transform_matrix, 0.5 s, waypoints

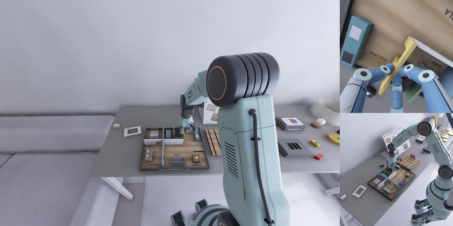R 451 -70 80, 0 2 -100, 34 94 2, 2, tips 0 -12 147, 6 5 145, -6 5 146. Base. Camera 50 181 692, 67 -26 -69, -36 -93 0
matrix: -0.941 0.338 0.001 0.451 0.337 0.941 0.020 -0.070 0.006 0.019 -1.000 0.080; gripper: 0.002; thumb: 0.000 -0.012 0.147; index: 0.006 0.005 0.145; middle: -0.006 0.005 0.146
base: 0.000 0.000 0.000

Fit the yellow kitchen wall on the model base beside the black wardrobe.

matrix: -0.941 0.338 0.009 0.450 0.337 0.940 -0.045 -0.064 -0.023 -0.040 -0.999 0.073; gripper: 0.000; thumb: 0.000 0.003 0.139; index: -0.007 -0.005 0.136; middle: 0.007 -0.004 0.136
